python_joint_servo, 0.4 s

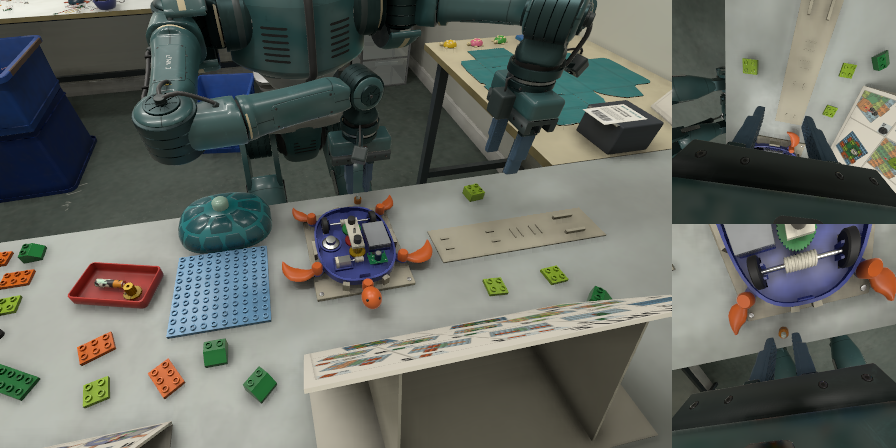R joints 80 9 -90 109 -100 91 -75, 323 43 843, 0 0 -100, -10 -100 0, 23. L joints 93 50 -80 100 94 -102 134, 464 243 969, -1 0 -100, 100 -10 -1, 53. Torso joints 325. Base. Camera 874 -155 1316, -68 19 -71, 28 96 -2
right.servo_j([1.397, 0.153, -1.572, 1.896, -1.740, 1.594, -1.302])
right.gripper.move(0.023)
left.servo_j([1.621, 0.880, -1.393, 1.743, 1.647, -1.784, 2.347])
left.gripper.move(0.053)
torso.move(0.325)
base.move(0.000, 0.000, 0.000)

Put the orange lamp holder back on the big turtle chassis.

right.servo_j([1.381, 0.154, -1.593, 1.893, -1.771, 1.576, -1.310])
